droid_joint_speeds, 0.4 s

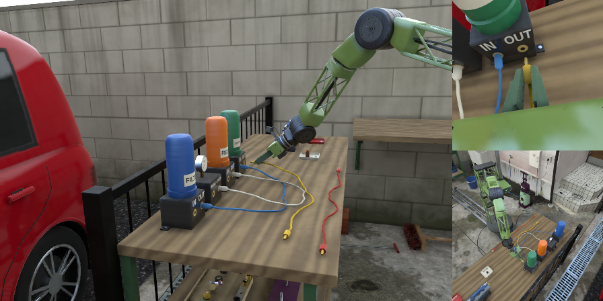R joints 18 66 79 -62 -26 40, 1147 -253 49, 76 17 -62, 21 -98 0, 14. Torso joints 778. Base. Camera 448 1115 492, 51 -82 -24, -85 -52 -3

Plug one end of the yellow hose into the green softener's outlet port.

[-0.02, 0.04, -0.09, -0.10, 0.03, 0.11, 1.00, 0.000, 0.000, 0.000, 0.000]
